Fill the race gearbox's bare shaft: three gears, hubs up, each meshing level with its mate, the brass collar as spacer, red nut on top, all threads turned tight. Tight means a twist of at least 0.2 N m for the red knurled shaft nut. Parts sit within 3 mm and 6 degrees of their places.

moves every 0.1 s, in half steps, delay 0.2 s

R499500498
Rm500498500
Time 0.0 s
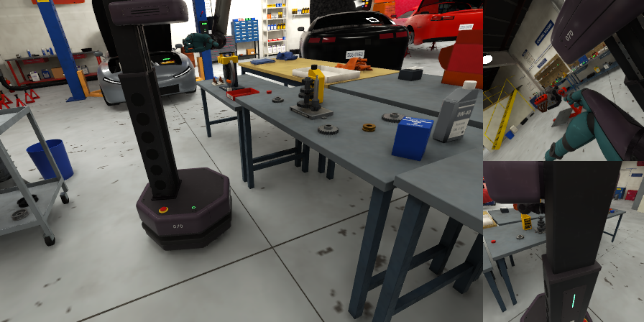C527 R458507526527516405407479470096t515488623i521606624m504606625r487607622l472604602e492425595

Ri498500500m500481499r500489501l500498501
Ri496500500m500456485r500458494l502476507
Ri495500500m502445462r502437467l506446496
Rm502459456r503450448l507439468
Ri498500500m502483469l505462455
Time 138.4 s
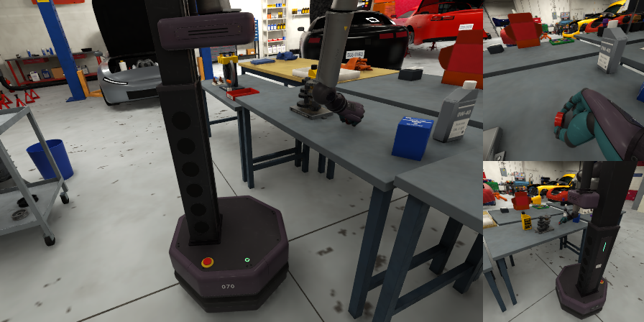C527 R598586491515575565597499478013t515528624i516569625m506545563r490543556l478542551e569463451

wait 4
R497504499
R497508499
R497512499
R500512500
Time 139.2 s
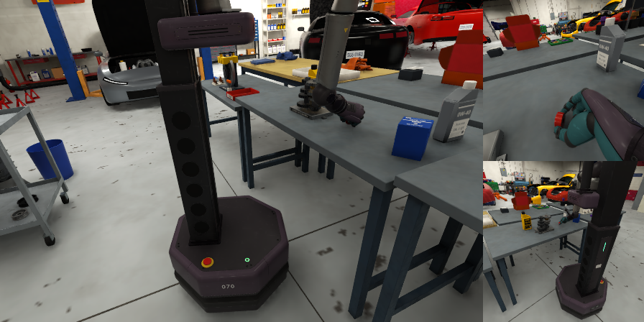C527 R598586491516573566597500476013t515528624i516569625m506545563r490543556l478542551e568464449

hold
R500504500t502513497i501485496
hold
hold
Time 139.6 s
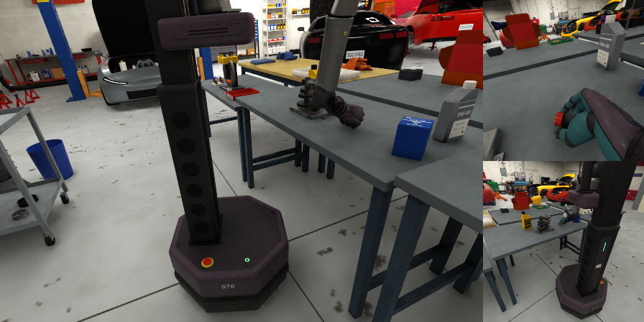C527 R598588491516573566597500476013t515528624i516569625m506545563r490543556l478542551e568466449

hold
hold
hold
Rt500507498i501493498
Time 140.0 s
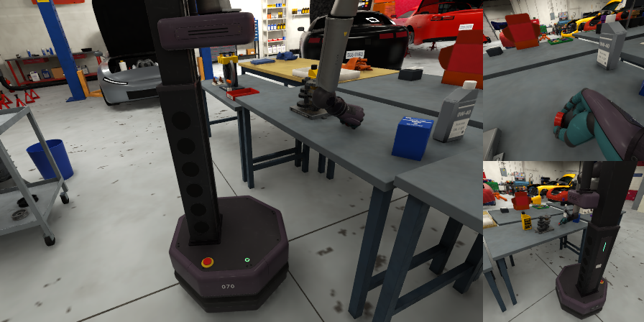C527 R598588491516573567597500476014t516528624i515568625m506545563r490543556l478542551e568466449

R497498499t499500500i500499500
Rt500498500i500502500
Rt500496500i500504500
Rt500489500i500509500m500499503r500499502l500499501
Rm500500506r500497503l501498505
Rt499493500i500504500m500500506r500498506l500499504
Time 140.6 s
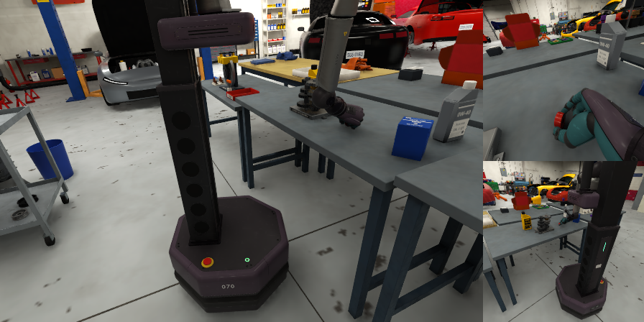C527 R598588491516573566597500476019t516525624i514572625m506545563r490543556l478542551e568466449

Rt499498500m500500506r500499504l501498504
Rm500499505l500499504
Rm500499504r500500502l501499504
Rr500500502l500501503
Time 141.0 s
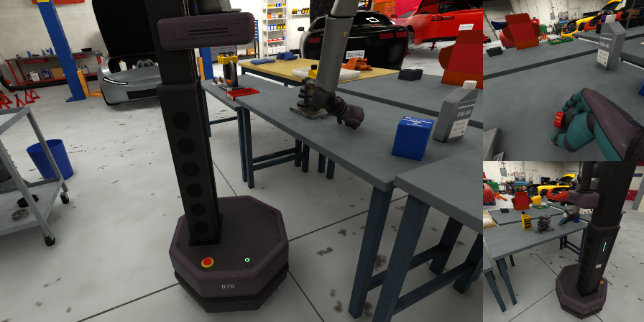C527 R598588491516573566597500476030t515516624i514578625m506544571r490540562l479539556e568466449

Rr500500502l500500502
Rm500500501r500500502l500500501
Rr500500502
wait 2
R499482498
R499466498
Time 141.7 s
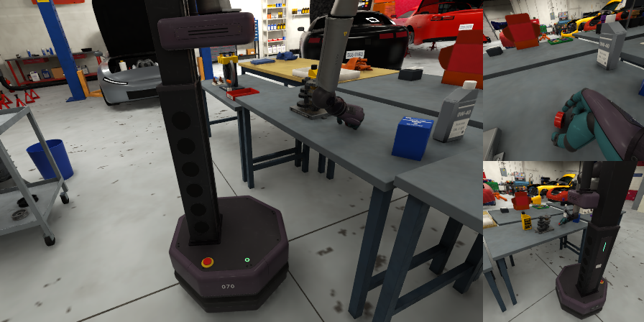C527 R598588491516573566597500476029t515516624i514578625m506543574r490540566l478539560e568466449

R498452501497500499500
R497450502494498501500
R494462509483496503500
R492476514473494505500
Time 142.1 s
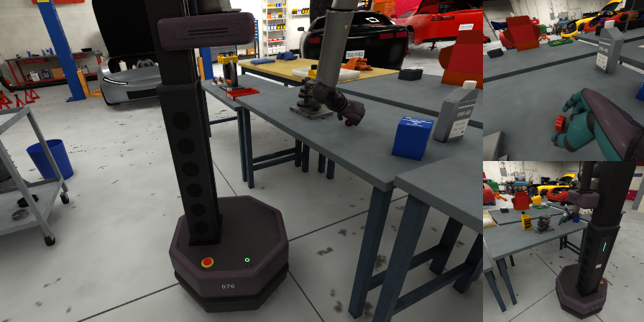C527 R598583491516573566597500476029t515516624i514578625m506543574r490540566l478539560e568462449

R490488518462494507500
R490492522456494509500
R489494523453494508500
R487496525453492508500
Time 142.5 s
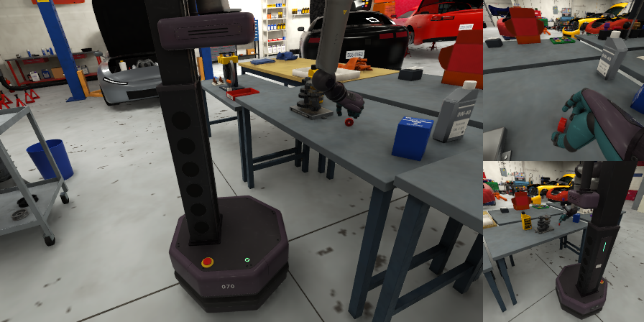C527 R597580493512583554598499479029t515516624i514578625m506543574r490540566l478539560e569453456

R486496523453492508500
R488496522451492509500
R489496523451494509500
R489494523453494508500
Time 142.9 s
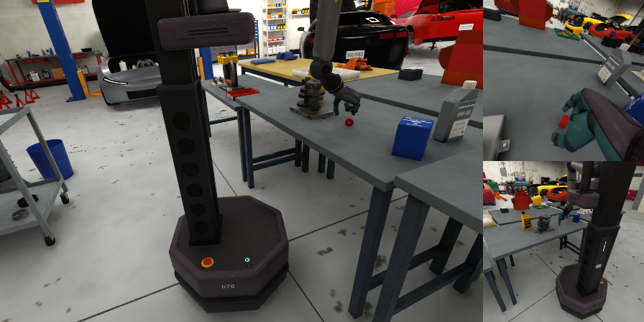C527 R595580496506595531599499484029t515516624i514578625m506543574r490540566l478539560e569445476

R489496521462494507500
R492496517470496505500
hold
R497498502491498501500
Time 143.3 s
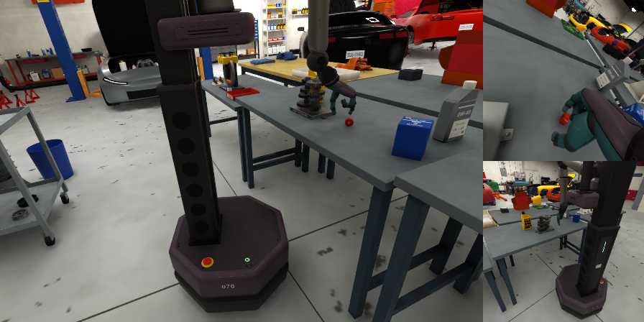C527 R593579498501600506599500488029t515516624i514578625m506543574r490540566l478539560e562441500

hold
hold
hold
hold
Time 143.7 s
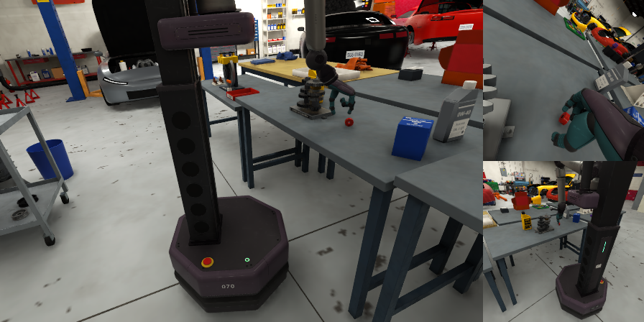C527 R593579499500600500599500489029t515516624i514578625m506543574r490540566l478539560e558440507

hold
R498512497
R497524495
R495528489
R495522484
R495512480
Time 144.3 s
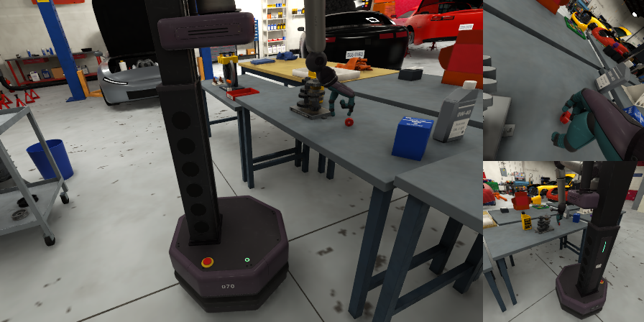C527 R592582499500600500599500489029t515516624i514578625m506543574r490540566l478539560e558442507

R494504478
R492500476
R492498476
R492498476
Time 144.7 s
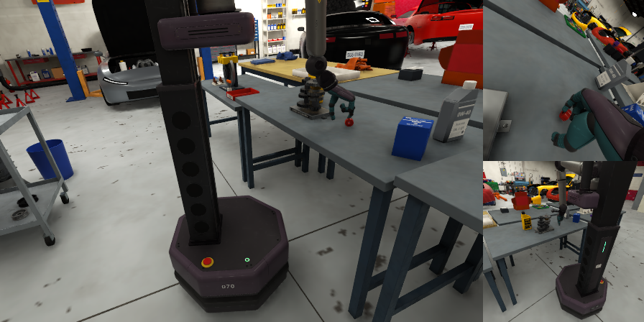C527 R592584496500600500599500489029t515516624i514578625m506543574r490540566l478539560e560445505

R494498478
R497496476
R506492475
R516486476
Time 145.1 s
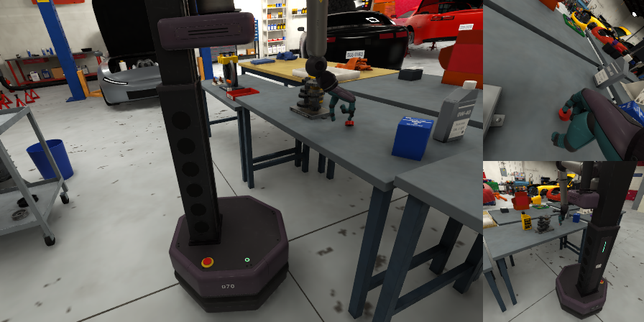C527 R591584492500600500599500489029t515516624i514578625m506543574r490540566l478539560e561445502

R526482477
R531480478
R531482481
R520486487
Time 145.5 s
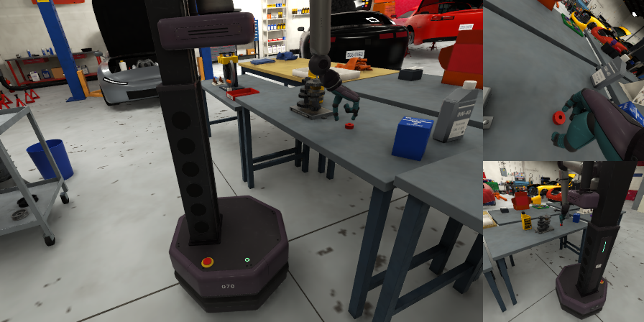C527 R594582488500600500599500489029t515516624i514578625m506543574r490540566l478539560e563443499

R510492494
hold
hold
hold
